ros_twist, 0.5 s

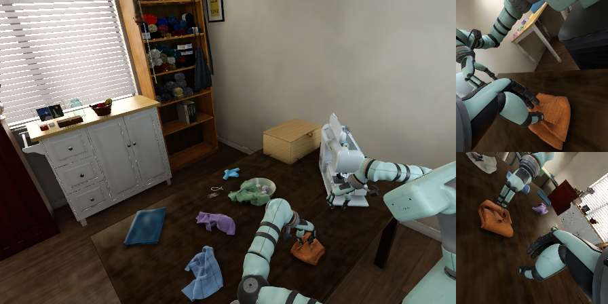R 549 -160 132, 0 -1 -100, 71 71 0, 25, tips 13 21 104, 18 59 105, 4 58 105. L 531 41 81, -3 -6 -100, 37 93 -6, 16, tips 12 -24 105, 19 -52 106, 3 -53 105. Base. Camera 84 600 845, 77 -44 -47, -54 -84 -8

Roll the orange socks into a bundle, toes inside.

right_twist: {linear: {x: 0.000, y: 0.001, z: 0.000}, angular: {x: 0.00, y: 0.00, z: 0.00}}
right_gripper: {position: 0.025}
right_thumb: {thumb_x: 0.000, thumb_y: 0.000, thumb_z: 0.000}
right_index: {index_x: 0.000, index_y: 0.000, index_z: 0.000}
right_middle: {middle_x: 0.000, middle_y: 0.000, middle_z: 0.000}
left_twist: {linear: {x: 0.012, y: 0.033, z: -0.024}, angular: {x: -0.21, y: 0.08, z: 0.00}}
left_gripper: {position: 0.025}
left_thumb: {thumb_x: 0.000, thumb_y: 0.000, thumb_z: 0.000}
left_index: {index_x: -0.003, index_y: 0.001, index_z: -0.003}
left_middle: {middle_x: 0.000, middle_y: 0.000, middle_z: 0.000}
cmd_vel: {linear: {x: 0.000, y: 0.000}, angular: {z: 0.000}}
